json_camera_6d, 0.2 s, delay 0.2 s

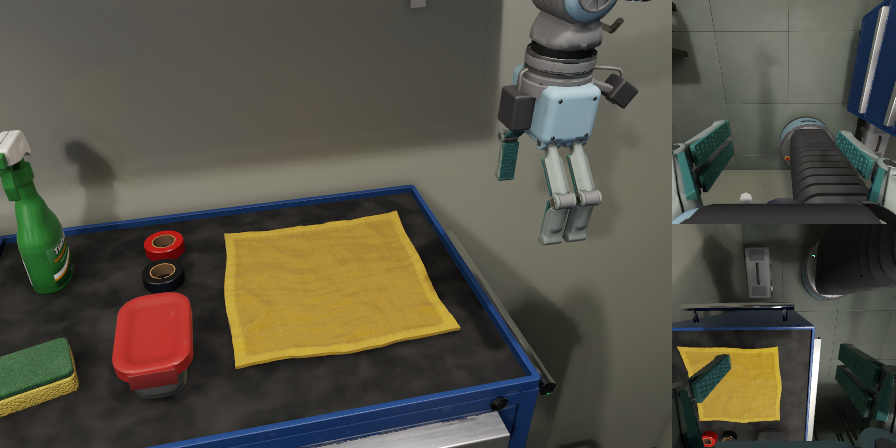R 211 -18 655, 1 84 55, 20 53 -82, 120. L 133 512 209, 2 84 55, -21 -53 82, 120. Camera 1496, -2 -84 -55
{"right": {"position": [0.211, -0.018, 0.655], "rotation": [0.980, -0.113, 0.163, 0.198, 0.534, -0.822], "gripper": 0.120}, "left": {"position": [0.133, 0.512, 0.209], "rotation": [-0.977, 0.131, -0.168, -0.213, -0.534, 0.818], "gripper": 0.120}}

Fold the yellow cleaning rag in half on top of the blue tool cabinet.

{"right": {"position": [0.166, -0.083, 0.697], "rotation": [0.929, 0.367, -0.052, -0.234, 0.472, -0.850], "gripper": 0.120}, "left": {"position": [0.133, 0.512, 0.209], "rotation": [-0.977, 0.131, -0.169, -0.213, -0.534, 0.818], "gripper": 0.120}}
